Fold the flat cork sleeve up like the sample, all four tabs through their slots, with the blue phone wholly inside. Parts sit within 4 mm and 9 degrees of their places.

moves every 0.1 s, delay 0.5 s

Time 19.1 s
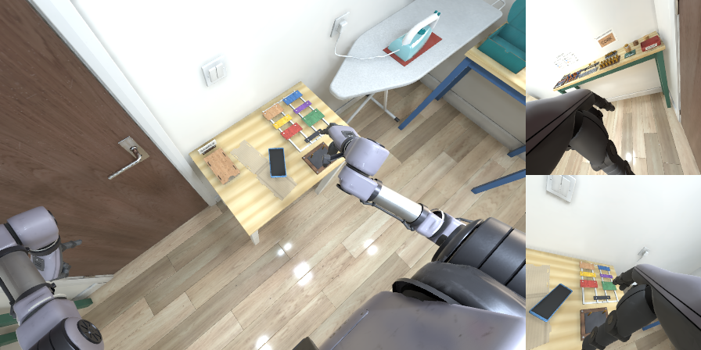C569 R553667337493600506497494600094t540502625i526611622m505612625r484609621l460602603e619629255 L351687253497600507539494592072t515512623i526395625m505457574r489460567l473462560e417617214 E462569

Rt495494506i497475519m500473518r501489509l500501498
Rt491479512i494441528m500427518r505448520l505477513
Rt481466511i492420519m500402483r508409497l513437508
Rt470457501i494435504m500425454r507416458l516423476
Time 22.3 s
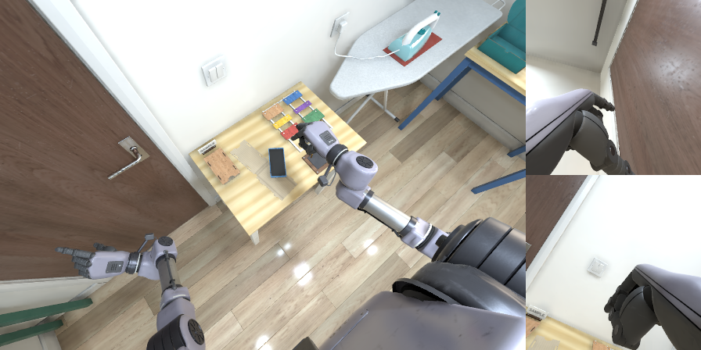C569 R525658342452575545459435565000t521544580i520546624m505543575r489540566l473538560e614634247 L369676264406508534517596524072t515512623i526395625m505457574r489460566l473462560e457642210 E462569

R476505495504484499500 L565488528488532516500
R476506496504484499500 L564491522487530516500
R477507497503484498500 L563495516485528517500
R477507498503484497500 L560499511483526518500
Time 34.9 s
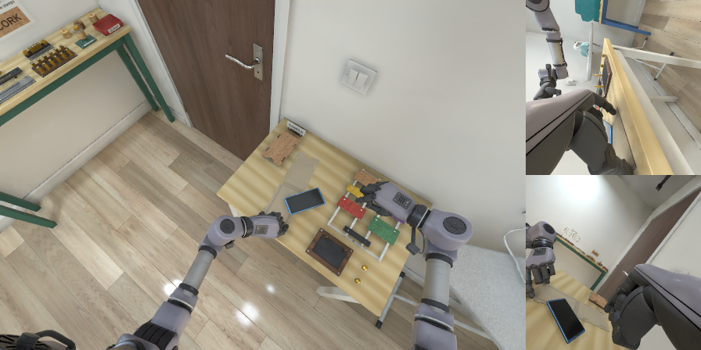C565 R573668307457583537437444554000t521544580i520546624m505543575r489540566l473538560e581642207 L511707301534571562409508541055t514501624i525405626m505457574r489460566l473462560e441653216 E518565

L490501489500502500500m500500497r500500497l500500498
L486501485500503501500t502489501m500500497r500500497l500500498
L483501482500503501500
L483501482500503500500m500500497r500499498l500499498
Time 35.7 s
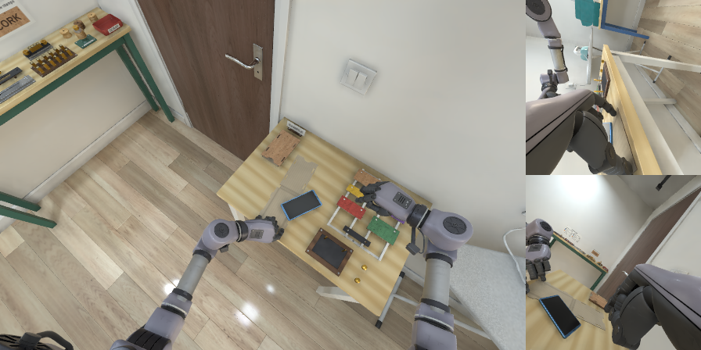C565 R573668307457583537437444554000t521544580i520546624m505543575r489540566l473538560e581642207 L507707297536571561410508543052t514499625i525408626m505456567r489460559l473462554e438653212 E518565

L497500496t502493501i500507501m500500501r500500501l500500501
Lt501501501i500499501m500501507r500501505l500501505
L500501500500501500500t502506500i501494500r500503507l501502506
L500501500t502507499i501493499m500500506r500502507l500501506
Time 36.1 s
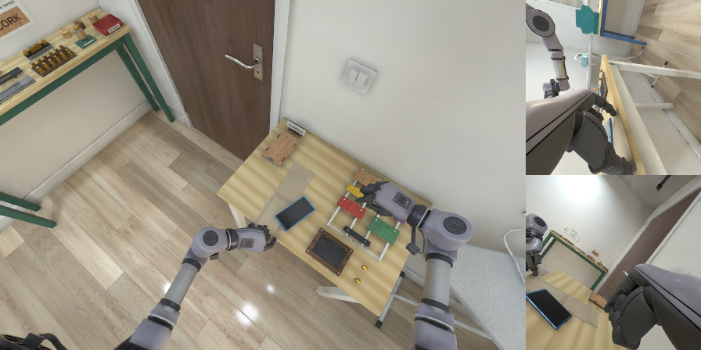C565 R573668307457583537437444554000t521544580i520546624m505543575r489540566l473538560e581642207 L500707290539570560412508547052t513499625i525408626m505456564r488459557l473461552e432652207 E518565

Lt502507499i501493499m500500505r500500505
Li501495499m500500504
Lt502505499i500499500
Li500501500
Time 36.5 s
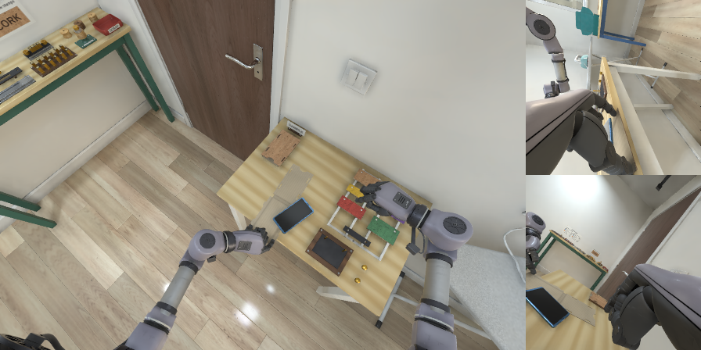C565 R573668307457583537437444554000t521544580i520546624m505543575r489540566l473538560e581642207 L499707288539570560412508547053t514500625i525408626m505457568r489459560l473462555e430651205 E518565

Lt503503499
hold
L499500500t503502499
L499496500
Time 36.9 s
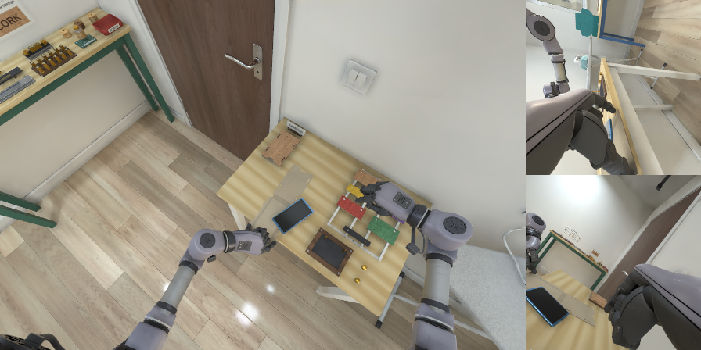C565 R573668307457583537437444554000t521544580i520546624m505543575r489540566l473538560e581642207 L499707288539570559413508548062t514506625i525400625m505457574r489460566l473462559e430651205 E518565

L501492501
L507488506500504500500t501500500
L515486512500509500500t499495500i500503500
L525488521500516500500t498491501i499506500
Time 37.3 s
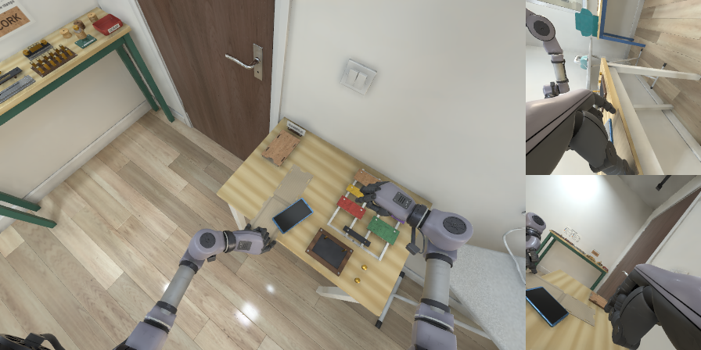C565 R573668307457583537437444554000t521544580i520546624m505543575r489540566l473538560e581642207 L499707288539570559413508548063t514507624i525401625m505457574r489460566l473462559e430651205 E518565

L533494527499521500500i500506500
L539496532500524500500t500494501i500504501
L539497532500524500500t500490501i499508501m500500498r500500498l500500498
L539497532499525500500t500499500i500502500m500500501r500499500l500501500
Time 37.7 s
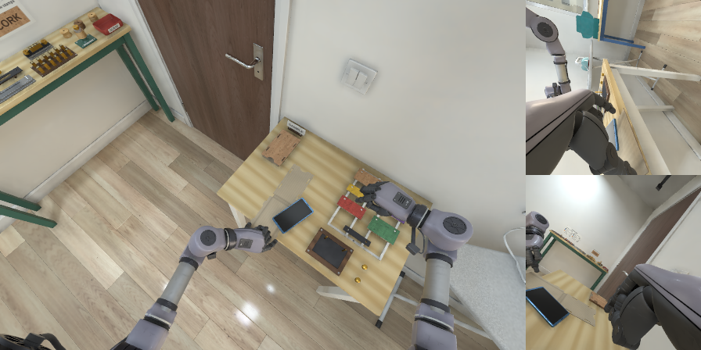C565 R573668307457583537437444554000t521544580i520546624m505543575r489540566l473538560e582642207 L501704290541571558415508551064t517508624i525402625m505457574r489460566l473462559e430651207 E518565

L537499531499523500500t500497500i500504500m500500499r500500499l500500499
L532502526500518500500t500504499i500496499m500500501r500500501l500500501
L525507517500513500500
L514510508500507501500
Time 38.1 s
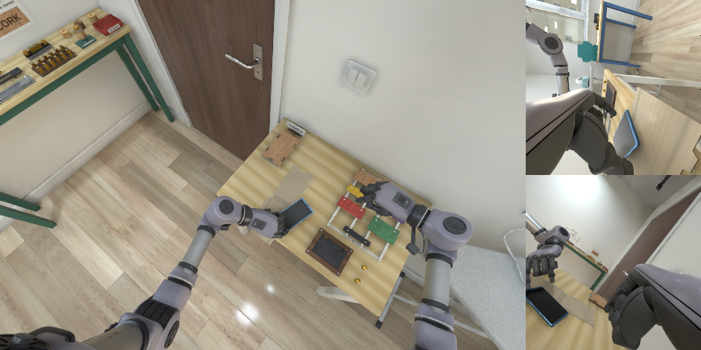C565 R573668307458583537437444554000t521544580i520546624m505543575r489540566l473538560e581642207 L516701301557570543434508574051t515499625i525408626m505457574r489460566l473462559e440653227 E518565

L506509503500503501500i500499500
L501506500
hold
hold
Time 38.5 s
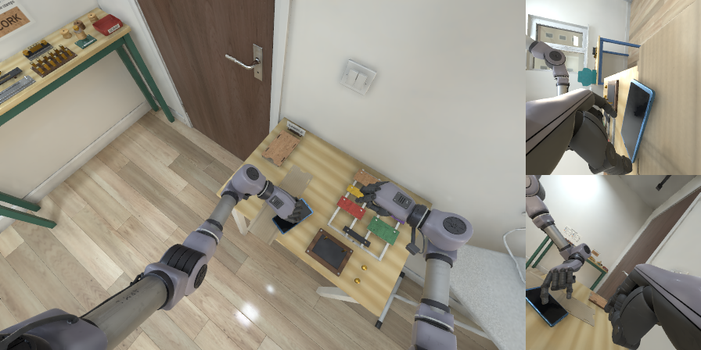C565 R573668307458583537437444554000t521544580i520546624m505543575r489540566l473538560e581643207 L531701312567570524459508591048t515497624i524411626m505457574r489460565l473462559e454645256 E518565

hold
hold
L498501498500497500500
L496501495500494500500
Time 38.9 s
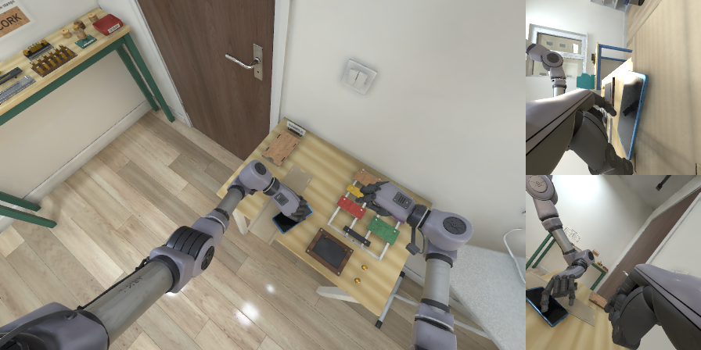C565 R573668307457583537437444554000t521544580i520546624m505543575r489540566l473538560e581642207 L533704313568571520464508593051t515499624i525409625m505457574r489460566l473462559e459639266 E518565

L493501489499489500500
L491500486499485500500
L490500483500484500500
L490499483500484500500
L492499488500488499500
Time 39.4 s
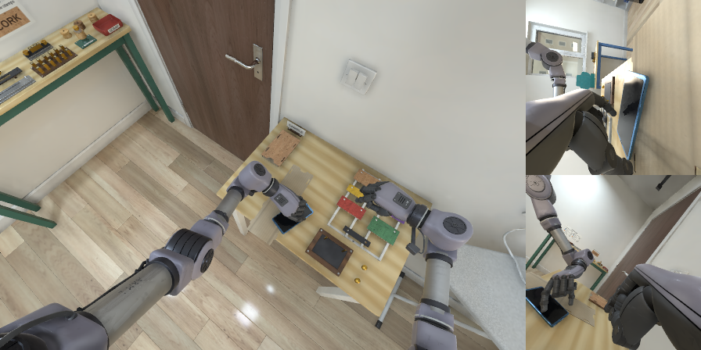C565 R573668307457583537437444554000t521544580i520546624m505543575r489540566l473538560e581642207 L533704313567571522461508592051t515499624i525409626m505457574r489460566l473462559e459639264 E518565

L495499493500492499500
L498499497500496500500
L499500499500498500500
hold
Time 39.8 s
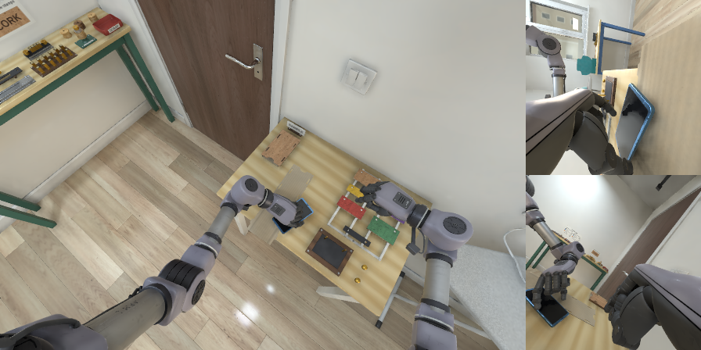C565 R573668307457583536437444554000t521544580i520546624m505543575r489540566l473538560e581642207 L529704307561571535443508582051t515499624i525409626m505457574r489460566l473462559e454648248 E518565

hold
hold
L501503500501502500500
L501505500
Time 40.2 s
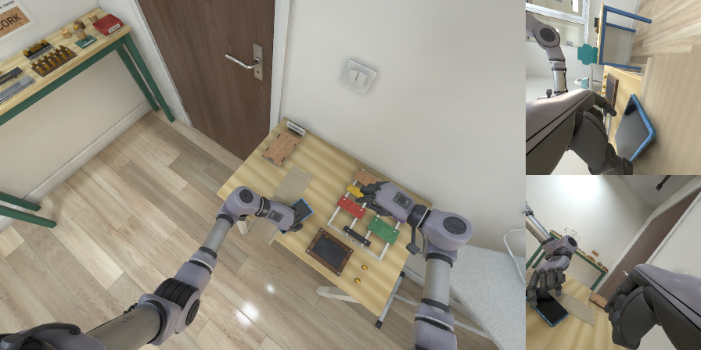C565 R573668307457583537437444554000t521544580i520546624m505543575r489540566l473538560e581642207 L527704305557571541434509575051t515499624i525409626m505457574r489460566l473462559e451651238 E518565

L501505501500502500500
L500505500
L500503501
hold
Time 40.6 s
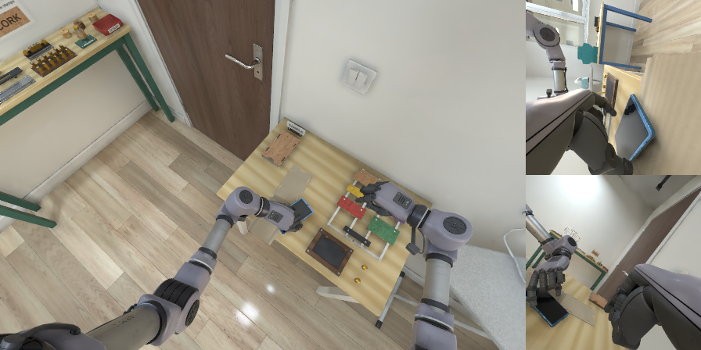C565 R573668307457583537437444554000t521544580i520546624m505543575r489540566l473538560e581642207 L527704305557571542434509575051t515499624i525409626m505457574r489460566l473462559e451651238 E518565

L500500500
Lt500497500i500502500
Lt500494500i499506500
Lt500494500
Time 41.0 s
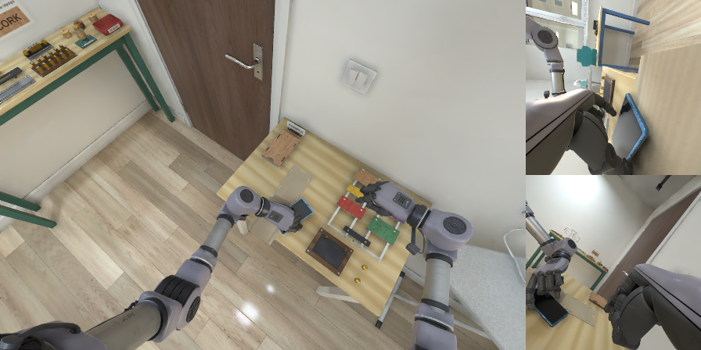C565 R573668307457583537437444554000t521544580i520546624m505543575r489540566l473538560e581642207 L527706305558571540436509577051t515499624i525409626m505457574r489460566l473462559e451651240 E518565

Lt500494500i500506500
Lt500500501i499505500
Lt500501500i499505500
Lt501494500
Lt501489500i500506500m500500498r500500498l500500499
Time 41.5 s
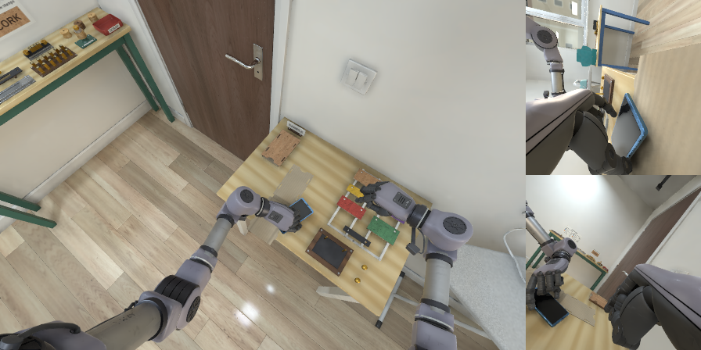C565 R573668307457583537437444554000t521544580i520546624m505543575r489540566l473538560e581642207 L527706305558571540436509577046t515495624i524413626m505457574r489460566l473462559e451650240 E518565

Lt501490500m500500497r500500497l500500498
Li500506500m500500497
Lt501492499i499507499m500500497r500500498l500500498
Lt501493499i499508499r500499498l500499498
Lt501493500i499508499m500500498r500499498
Lt502492500i500509499m500500498r500499498l500499498
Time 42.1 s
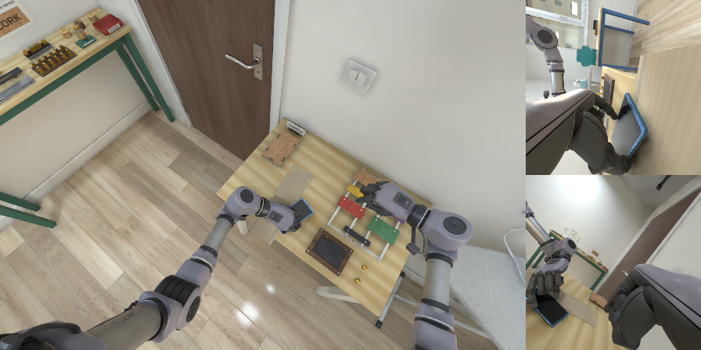C565 R573668307457583537437444554000t521544580i520546624m505543575r489540566l473538560e581642207 L527706305558571540436509577040t515492624i524418626m505457574r489460566l473462559e451650240 E518565

Lt502490500i499510499r500500498
Lt502489499i499512499m500500498l500500498
hold
Lt502487498i499514498m500499498r500499499l500499499
Lt502486498i499515497r500499498l500499499
Lt503485498i499516497m500499498
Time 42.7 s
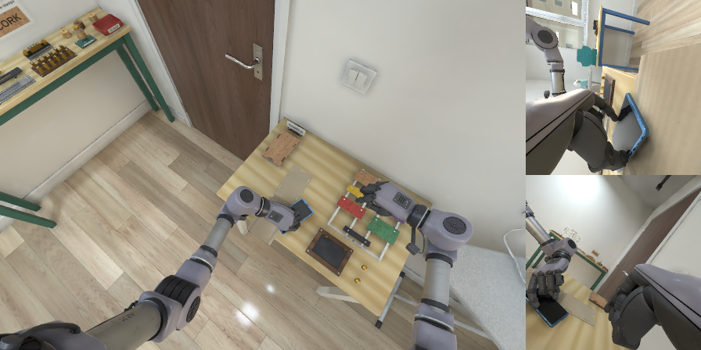C565 R573668307457583537437444554000t521544580i520546624m505543575r489540566l473538560e581642207 L527706305558571540436509577032t514485624i523421625m505456568r488459561l473461555e451650240 E518565

Lt503483497i499517496l500500499
Lt503482497i499518496m500500498r500500499l500500499
Lt503481497i499519496r500499499
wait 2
L499499499m500500499r500500499l500499499
L498497499
L495492498501499500500
L492489497501496500500
L485491495500491500500
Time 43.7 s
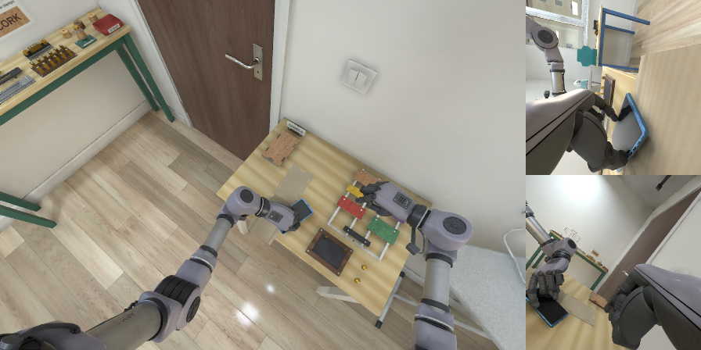C565 R573668307457583537437444554000t521544580i520546624m505543575r489540566l473538560e581642207 L527706305558571540436509577032t513485624i523421626m505455564r488457557l472461552e451651240 E518565

L479493494500485500500
L474496494500481500500
L473499494500480500500
L474501495500482500500
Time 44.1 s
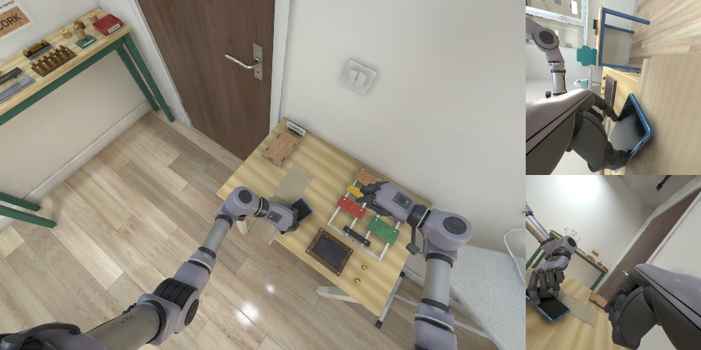C565 R573668307457583537437444554000t521544580i520546624m505543575r489540566l473538560e581642207 L526704304558570542435508576032t513485624i523422626m505455563r488457556l472460551e450651238 E518565

L478503496500487499500
L485504497501492499500
L492504499
L497502500
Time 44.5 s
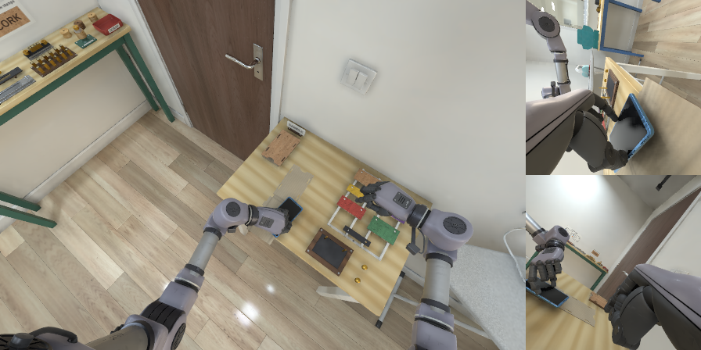C565 R573668307457583536437444554000t521544580i520546624m505543575r489540566l473538560e582642207 L516702302546571553420508559032t513485624i523422626m505455563r488457556l472460551e444653226 E518565

L499500500
hold
hold
hold
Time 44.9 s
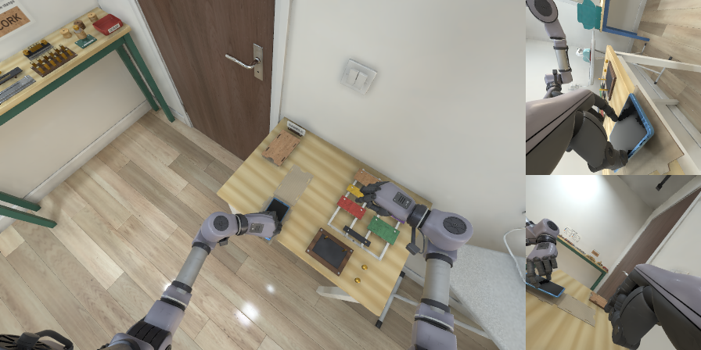C565 R573668307457583537437444554000t521544580i520546624m505543575r489540566l473538560e582642207 L508703301537570560411509545032t513485624i523422626m505455563r488457556l472460551e437653216 E518565

hold
L499501501
L498502501500501500500
L497504501
L498505501
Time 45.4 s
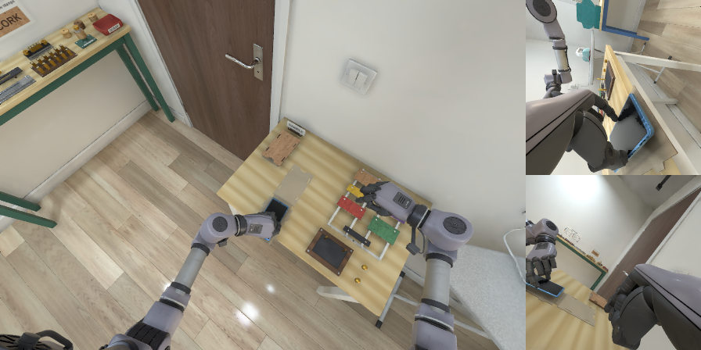C565 R573668307457583537437444554000t521544580i520546624m505543575r489540566l473538560e581642207 L507703301537570561411508545032t513485624i523422626m505455563r488457556l472460551e437653215 E518565

L500506500
L500505500
L500504500
L500500500
hold
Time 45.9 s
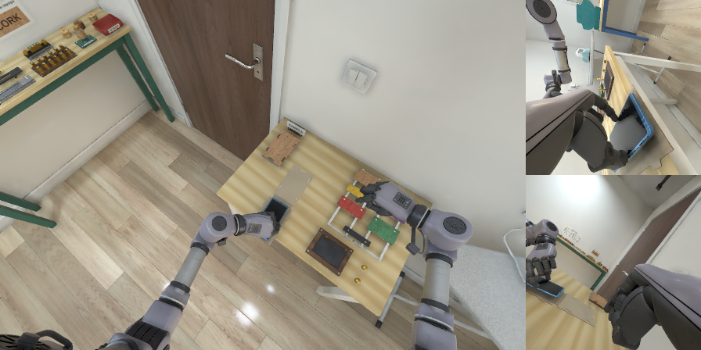C565 R573668307457583537437444554000t521544580i520546624m505543575r489540566l473538560e581642207 L506704301538570560412508546032t513485624i523422626m505455563r488457556l472460551e436653216 E518565

hold
L500499500
hold
hold
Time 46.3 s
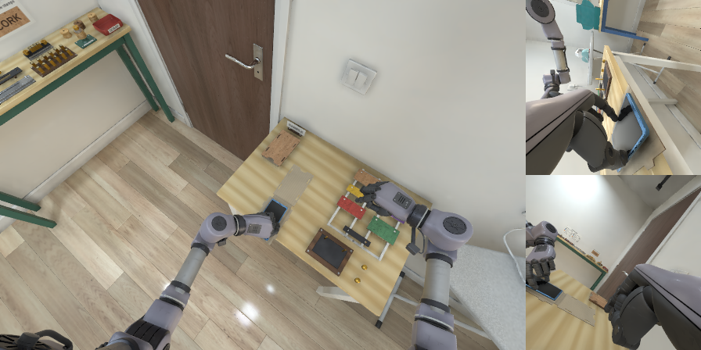C565 R573668307457583537437444554000t521544580i520546624m505543575r489540566l473538560e581642207 L506706301538570560412509546032t513485624i523422626m505455563r488457556l472460551e436653217 E518565

L500500500t503482497
Lt502490499i499511499m500500503r500501503l500501502
Lt502501500i500499500m500501508r500501505l500501504
L500500500t501508500i501492500m500500508r500502509l501503506
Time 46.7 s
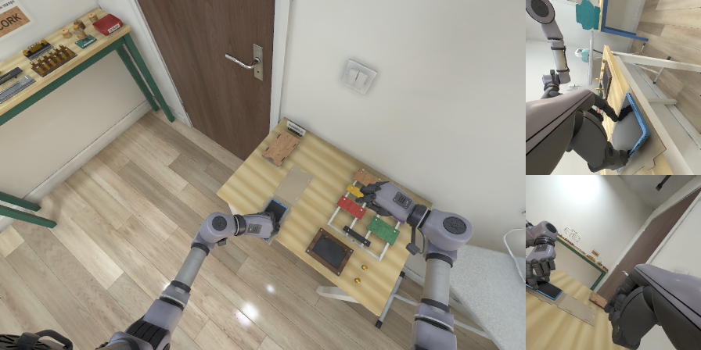C565 R573668307457583537437444554000t521544580i520546624m505543575r489540566l473538560e581642207 L506706301538570560412508546032t513485624i523422626m505455563r488457556l472460551e436653217 E518565

Lt501509500i501491500m500500506r500502507l501502506
Li501491500m500500505
Lt500503500i500498500l500500502
Lr500500501
L500499500t500499500
